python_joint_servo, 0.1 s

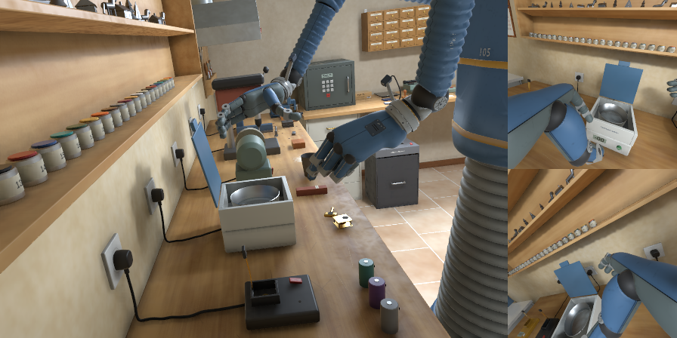R joints 112 4 6 78 -69 44 102, 860 -22 285, 1 88 -48, 100 -1 0, 154, tips 26 -51 172, 37 200 172, 7 201 173, -22 201 168. L joints 119 21 13 123 0 58 23, 700 232 193, 43 -47 -77, -82 -57 -11, 41, tips 26 -29 198, 26 -121 200, 11 -70 120, -18 -64 106. Torso joints 475. Camera 884 1206 555, 1 -95 -32, -99 3 -12
right.servo_j([1.951, 0.065, 0.112, 1.370, -1.211, 0.777, 1.772])
right.gripper.move(0.154)
right.move_thumb(0.026, -0.051, 0.172)
right.move_index(0.037, 0.200, 0.172)
right.move_middle(0.007, 0.201, 0.173)
right.move_ring(-0.022, 0.201, 0.168)
left.servo_j([2.082, 0.370, 0.221, 2.145, -0.002, 1.012, 0.404])
left.gripper.move(0.041)
left.move_thumb(0.026, -0.029, 0.198)
left.move_index(0.026, -0.121, 0.200)
left.move_middle(0.011, -0.070, 0.120)
left.move_ring(-0.018, -0.064, 0.106)
torso.move(0.475)

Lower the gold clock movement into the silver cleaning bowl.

right.servo_j([1.952, 0.073, 0.104, 1.361, -1.250, 0.795, 1.809])
right.move_ring(-0.022, 0.202, 0.168)
left.servo_j([2.049, 0.386, 0.158, 2.112, -0.195, 0.864, 0.352])
left.move_index(0.027, -0.121, 0.200)
